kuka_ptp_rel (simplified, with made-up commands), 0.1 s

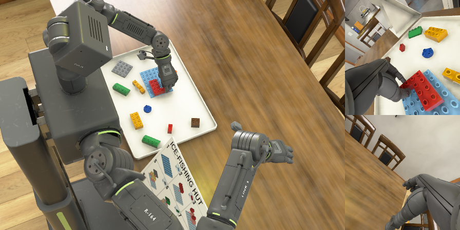R joints 123 74 -112 121 75 -69 50, 490 -296 1196, 0 0 -100, 100 0 0, 81, tips 13 -10 103, 18 89 104, 3 90 105, -11 90 102, -24 88 86. L joints 31 54 -68 83 105 -47 -86, 402 244 793, 1 -2 -100, -4 100 -2, 7, tips 13 -26 104, 13 -53 105, 6 -38 53, -8 -36 47, -18 -35 43. Torso joints 835. Base. Camera 21 -676 2377, 20 44 -88, 93 -36 3

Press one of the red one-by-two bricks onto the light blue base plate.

L: PTP_REL {A1 0.43, A2 1.02, A3 -0.55, A4 3.63, A5 -2.37, A6 1.64, A7 5.20}
L: GRIP(15.4)
L: SET_thumb({thumb_x 0.0, thumb_y 2.1, thumb_z 0.0})
L: SET_index({index_x 0.0, index_y -2.3, index_z 0.0})
L: SET_ring({ring_x 0.1, ring_y 1.2, ring_z 1.1})
L: SET_little({little_x -0.2, little_y 0.5, little_z 1.9})
